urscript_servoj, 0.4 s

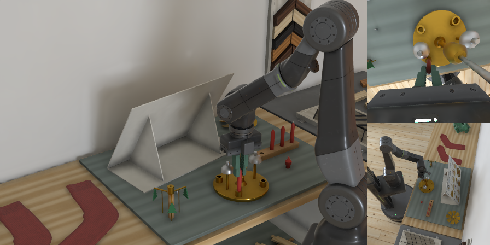R joints 7 18 111 0 51 30, 386 -106 926, 0 0 -100, -60 -80 0, 12. Torso joints 411. Camera -128 1289 1806, 40 -80 -44, -90 -44 -1
servoj([0.1240, 0.3216, 1.9298, 0.0047, 0.8926, 0.5216])
rq_move(228)
set_torso([0.411])

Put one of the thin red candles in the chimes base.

servoj([0.1244, 0.3228, 1.9291, 0.0049, 0.8922, 0.5212])
rq_move(191)
